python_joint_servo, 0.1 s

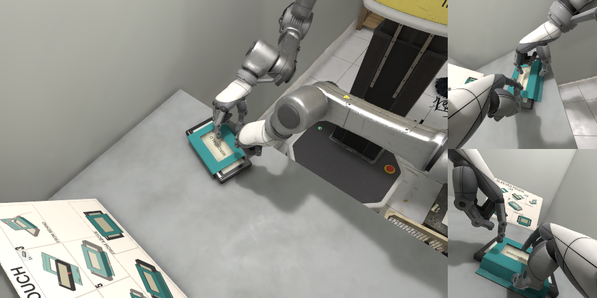R joints -8 19 -22 124 -14 -55 51, 534 -236 58, 40 20 -89, 90 -24 35, 35, tips 13 15 134, 16 86 135, 7 47 80, -11 43 71. L joints 67 26 -82 104 52 -57 35, 546 -109 85, -6 12 -99, -43 89 13, 0, tips 27 -85 102, 31 -118 132, 6 -44 69, -11 -41 64. Torso joints 772. Base. Camera 848 131 725, -33 -42 -84, -68 72 -10
right.servo_j([-0.143, 0.338, -0.389, 2.160, -0.236, -0.954, 0.884])
right.gripper.move(0.035)
right.move_thumb(0.013, 0.015, 0.134)
right.move_index(0.016, 0.086, 0.135)
right.move_middle(0.007, 0.047, 0.080)
right.move_ring(-0.011, 0.043, 0.071)
left.servo_j([1.172, 0.447, -1.435, 1.821, 0.901, -0.995, 0.602])
left.gripper.move(0.000)
left.move_thumb(0.027, -0.085, 0.102)
left.move_index(0.031, -0.118, 0.132)
left.move_middle(0.006, -0.044, 0.069)
left.move_ring(-0.011, -0.041, 0.064)
torso.move(0.772)
base.move(0.000, 0.000, 0.000)

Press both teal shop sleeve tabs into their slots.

right.servo_j([-0.019, 0.385, -0.399, 2.258, -0.138, -1.252, 0.874])
right.move_thumb(0.013, 0.016, 0.134)
left.servo_j([1.219, 0.517, -1.400, 1.884, 0.984, -1.015, 0.572])
left.move_thumb(0.028, -0.086, 0.102)
left.move_ring(-0.011, -0.040, 0.064)
